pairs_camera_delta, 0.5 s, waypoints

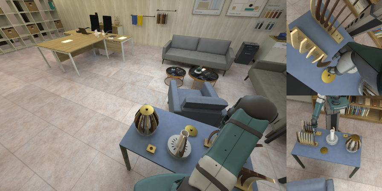R 575 266 835, 23 23 95, -31 94 -16, 17, tips 15 25 125, 15 69 126, 6 43 74. Base. Camera 1820, 0 -75 -66

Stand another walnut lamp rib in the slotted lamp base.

position x=+10 y=+10 z=+24 rotation rx=+0.3 ry=+2.2 rz=+1.5 grip=-1 thumb thumb_x=+0 thumb_y=+0 thumb_z=+0 index index_x=+0 index_y=+0 index_z=+0 middle middle_x=+0 middle_y=+0 middle_z=+0
